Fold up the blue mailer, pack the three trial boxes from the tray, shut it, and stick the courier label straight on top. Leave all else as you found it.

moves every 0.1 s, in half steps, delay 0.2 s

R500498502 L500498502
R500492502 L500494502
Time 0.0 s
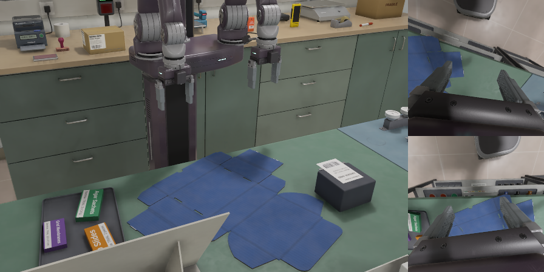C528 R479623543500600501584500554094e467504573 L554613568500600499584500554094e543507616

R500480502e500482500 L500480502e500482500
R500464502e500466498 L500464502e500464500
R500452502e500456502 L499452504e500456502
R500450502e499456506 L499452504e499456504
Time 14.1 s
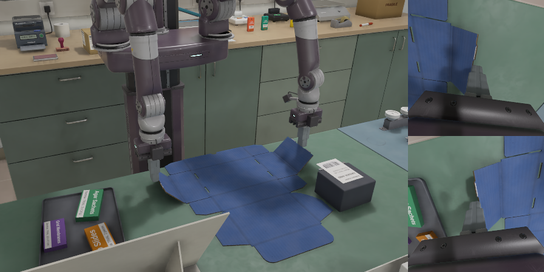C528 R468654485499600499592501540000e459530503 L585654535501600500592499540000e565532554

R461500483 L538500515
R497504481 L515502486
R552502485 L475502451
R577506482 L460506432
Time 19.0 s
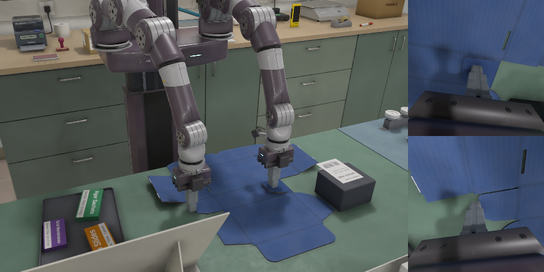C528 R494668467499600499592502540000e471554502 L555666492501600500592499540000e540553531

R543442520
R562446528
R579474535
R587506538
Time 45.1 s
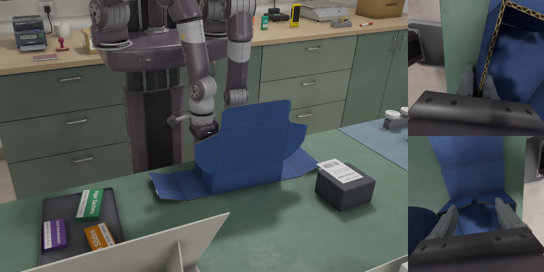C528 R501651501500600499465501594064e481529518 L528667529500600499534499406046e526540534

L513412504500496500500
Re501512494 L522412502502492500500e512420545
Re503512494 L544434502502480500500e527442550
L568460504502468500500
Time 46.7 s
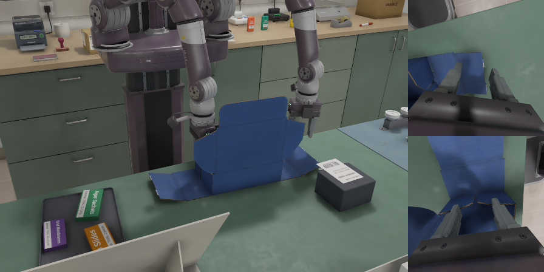C528 R501651500500600499465501594064e481529518 L590652544498600506599501512058e568532559

L541556522508470499500
L516564511505484497500
L504542503
hold
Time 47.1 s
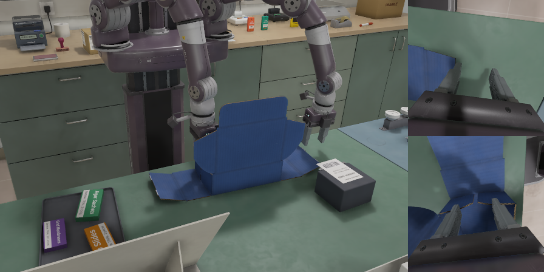C528 R501651500500600499465501594064e481529518 L600663549495599512594501535058e575546561

L498500500500500500500
hold
hold
hold
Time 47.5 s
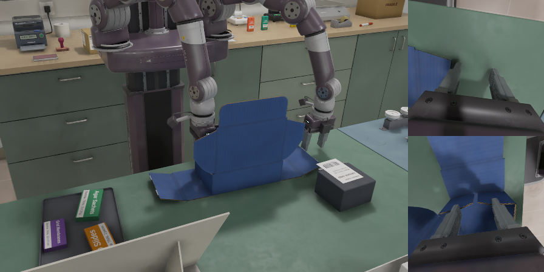C528 R501651500500600499465501594064e481529518 L600665550495599513594500535058e575548561

hold
L498498498
L499498496
hold
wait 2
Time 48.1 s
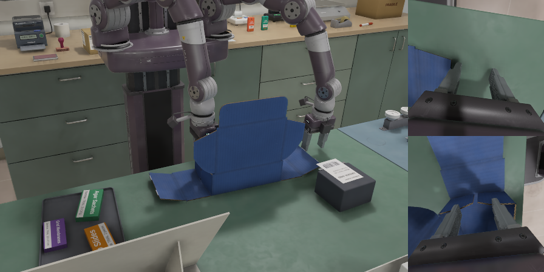C528 R501651500500600499465501594064e481529518 L600665549495599513594500535058e575548561

R498514500 L489506494500502500500
L479508490
L477486490500502498500
L472460489
L452440483
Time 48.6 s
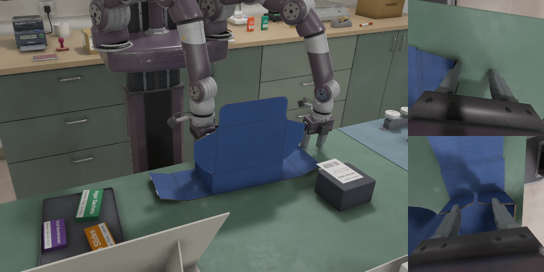C528 R501651500500600499465501594063e481529518 L598666548496599513594500534057e573547560

L433428478502500502500
L422432473
L422440473
L427452474
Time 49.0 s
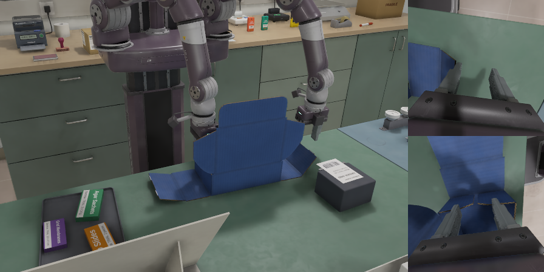C528 R502651500500600499465501594063e481529518 L588652544496599513594499534057e565532556

L433464476
L437472478
L439480479
L437488478
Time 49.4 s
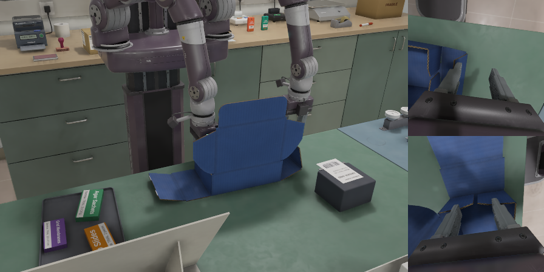C528 R501651500500600499465501594063e481529518 L573643539496599513594499534058e555522553

L437496478
L441502479
L446510482
L454522485
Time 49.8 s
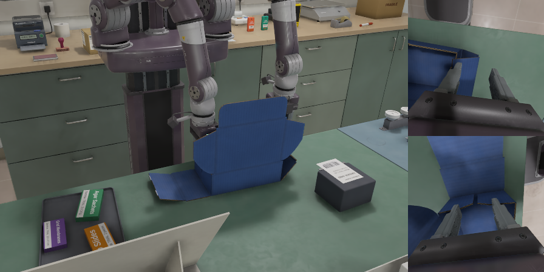C528 R501651500500600499465501594063e482529518 L560641534496599513594499534058e547520549

L462530487
L471534491502500500500
L479534494506500501500
L479536494513500504500
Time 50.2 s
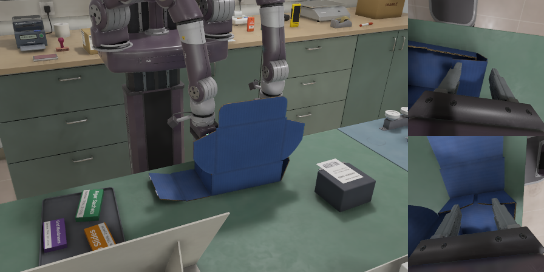C528 R501651500500600499465501594063e482529518 L551646531495599513594500534058e542525544

L478538496521500508500
L486540499525502509500
L498538502527500509500
L507530505525500509500
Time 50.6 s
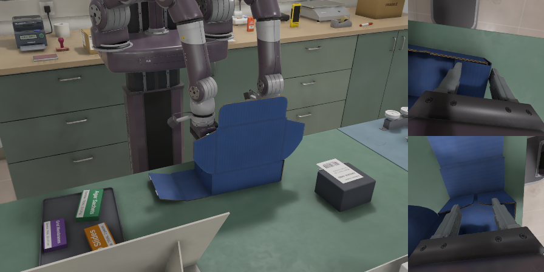C528 R501651500500600499465501594063e482529518 L546654530491596525594500534058e541536538

L515520509523500508500
L522514512519500508500
L524508511513500504500
L517502507508500501500
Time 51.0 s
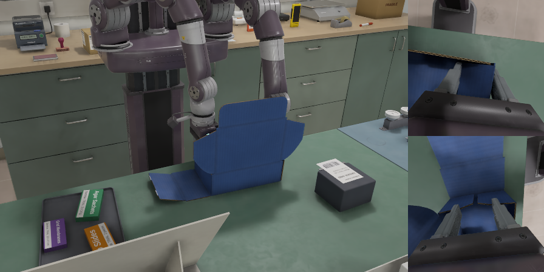C528 R501651500500600499465501593063e482529518 L548660531485589543594500534058e545549536

hold
hold
hold
L500500500500500498460
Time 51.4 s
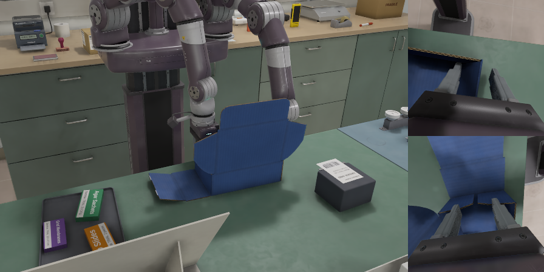C528 R501651500501600499465501594064e482529518 L551661533483587547594500534058e546551536

L500502500500500498460
L502502500501500496473
hold
hold
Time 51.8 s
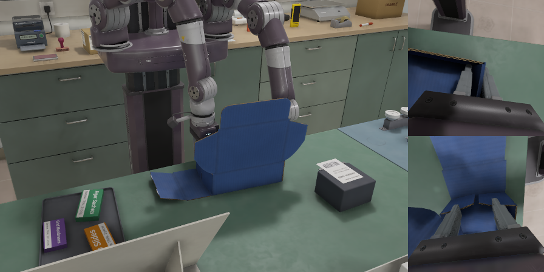C528 R501651500501600499465501594064e481529518 L552661533483587547594499534020e546551536

hold
hold
L498502498501500496494
hold
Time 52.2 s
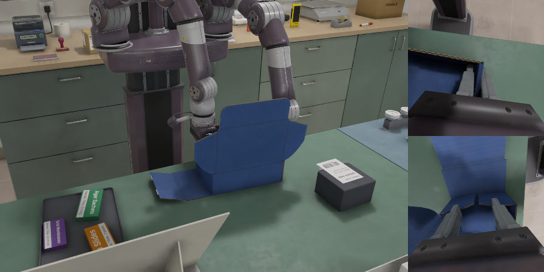C528 R501651500500600499465501594064e481529518 L552661533484587547594499534014e546551536

hold
L496502497
hold
R495516503 L498504498501500496508
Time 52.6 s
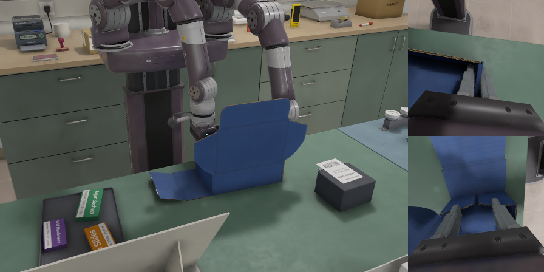C528 R501651500500600499465501594064e481529518 L552661533484586548594499533013e546551536

R495518503 L502508500501500492500
L504514501502498490500
L506522501501498494508
L506528503501500496508
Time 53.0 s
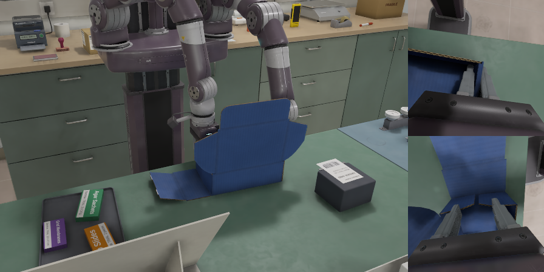C528 R501651500501600499465502594064e482530518 L552661533486587548594496533014e546552536

L506530503503500496508
L505530505
L505530505
L503530507508498501508
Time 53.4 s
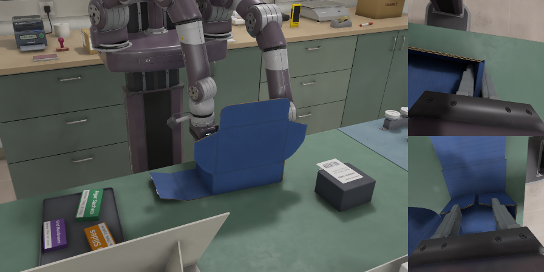C528 R501651500501600499465501594063e481530518 L553664533489588546594495533015e546553536

L503528507508496501508
L502526509
hold
hold
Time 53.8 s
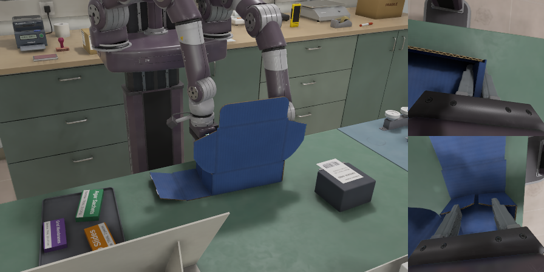C528 R501651500501600499465501594063e481530517 L553665532490590543594495532015e546553536

hold
hold
R477494504504514503497 L502518511
R455474504505528505500 L502514511
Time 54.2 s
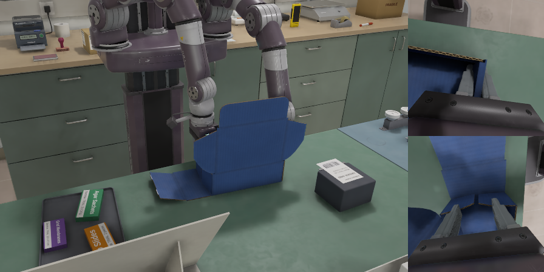C528 R501651500501600499465501594063e481530517 L553665532490590543594495533015e546553536

R440474495503544505500 L500510510
R428488493505558505497 L500506510
R426498493505564505500 L500504510
R424504492505566507500
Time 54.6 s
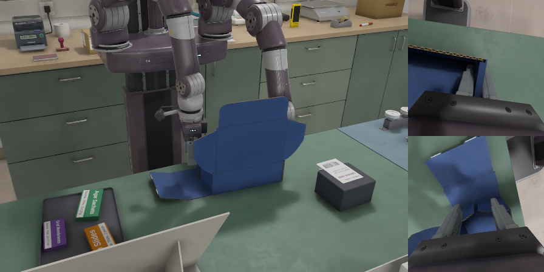C528 R488647500499600503495497600057e474524514 L553665532490590543595495532015e546552536

R426508494505566507500
R428512495505566507500
R428516493502566509500
R428522491502566509500
